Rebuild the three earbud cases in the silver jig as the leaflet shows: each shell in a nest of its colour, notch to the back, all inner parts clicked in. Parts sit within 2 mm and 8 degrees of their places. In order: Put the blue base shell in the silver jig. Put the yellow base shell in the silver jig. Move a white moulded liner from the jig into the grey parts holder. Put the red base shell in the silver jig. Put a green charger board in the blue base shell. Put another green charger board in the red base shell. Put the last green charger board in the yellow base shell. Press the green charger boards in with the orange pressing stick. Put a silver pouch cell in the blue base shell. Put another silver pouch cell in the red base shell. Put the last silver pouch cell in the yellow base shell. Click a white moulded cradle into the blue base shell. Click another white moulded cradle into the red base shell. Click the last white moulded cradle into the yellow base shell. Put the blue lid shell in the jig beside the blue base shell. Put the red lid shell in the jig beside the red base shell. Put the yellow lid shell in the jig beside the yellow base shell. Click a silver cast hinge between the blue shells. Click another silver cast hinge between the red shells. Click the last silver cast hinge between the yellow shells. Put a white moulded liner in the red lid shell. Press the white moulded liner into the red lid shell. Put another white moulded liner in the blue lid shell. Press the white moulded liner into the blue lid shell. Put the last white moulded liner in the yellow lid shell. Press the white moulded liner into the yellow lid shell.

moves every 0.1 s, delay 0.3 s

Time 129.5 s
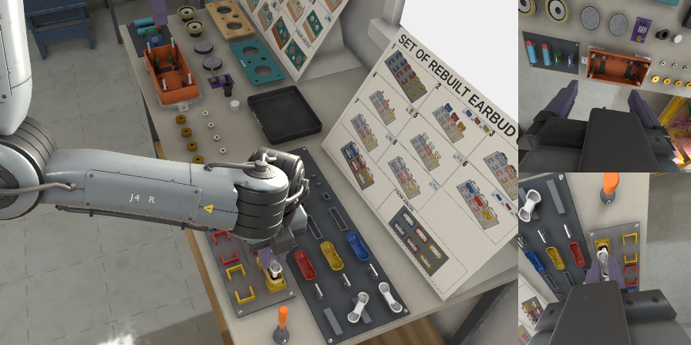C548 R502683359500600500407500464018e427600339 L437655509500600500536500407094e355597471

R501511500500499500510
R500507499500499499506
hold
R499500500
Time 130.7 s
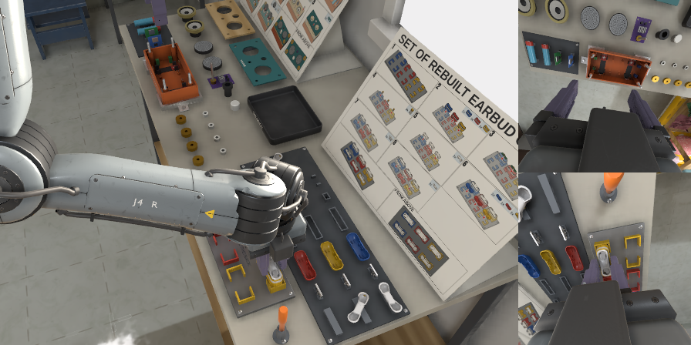C548 R502688360500600500407500464024e428600338 L437655509500600500536500407094e355597471

hold
hold
R500501500
R500502500
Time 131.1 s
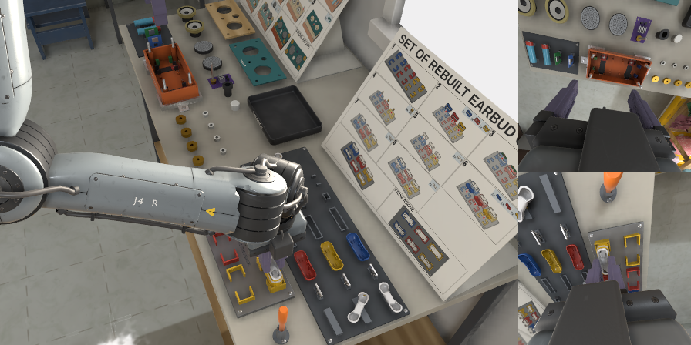C548 R502687360500600500407500464008e428599337 L437655509500600500536500407094e355597471

R500503500
hold
hold
hold
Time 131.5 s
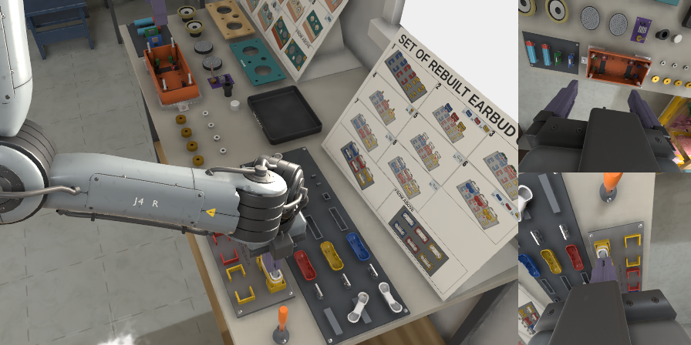C548 R502688360500600500407500464003e428599337 L437655509500600500536500407094e355597471

R500503500
R499506500
R498507499
R498510499
hold
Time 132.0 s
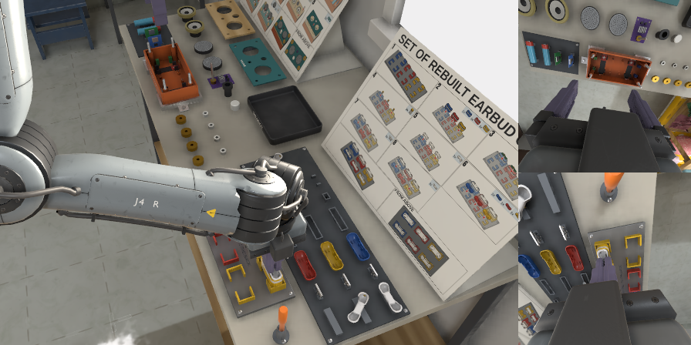C548 R502688360500600500407500464003e428599337 L437655509500600500536500407094e355597471

hold
R498509499499500500500
hold
hold
R499502500
